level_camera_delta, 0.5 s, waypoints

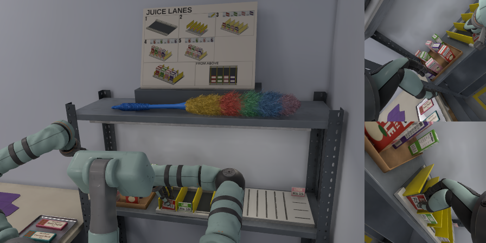R -76 615 998, 33 95 -1, 26 -8 96, 0, tips 13 33 105, 19 44 105, 4 46 105. L -351 460 948, 0 100 0, -24 0 -97, 48, tips 12 -9 104, 17 -70 105, 4 -70 105. Base. Camera 648, -1 29 96, 100 4 0

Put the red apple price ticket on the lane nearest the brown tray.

R497508498505500493500t503510496i499493497m500495497 L500500500500500500501t500500500i500500500 B500500500
